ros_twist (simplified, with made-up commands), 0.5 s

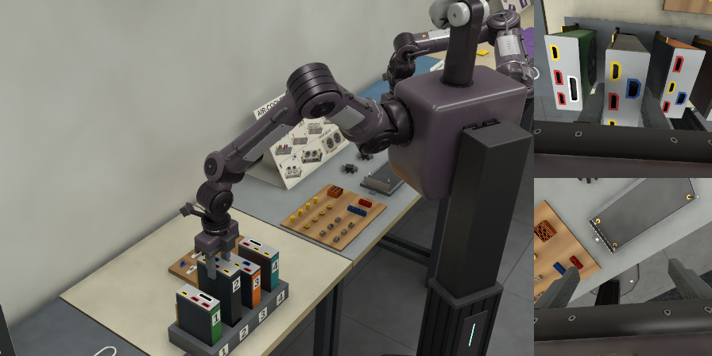R 475 -158 238, 0 0 -100, 0 -100 0, 110. L 87 627 202, 0 0 -100, 47 -88 0, 40. Base. Camera -1051 1032 1221, 77 -36 -53, -42 -91 0

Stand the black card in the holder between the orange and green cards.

right_twist: {linear: {x: 0.000, y: 0.000, z: 0.000}, angular: {x: 0.00, y: 0.00, z: 0.00}}
right_gripper: {position: 0.110}
left_twist: {linear: {x: -0.001, y: 0.000, z: -0.027}, angular: {x: 0.00, y: 0.00, z: 0.00}}
left_gripper: {position: 0.030}
cmd_vel: {linear: {x: 0.000, y: 0.000}, angular: {z: 0.000}}
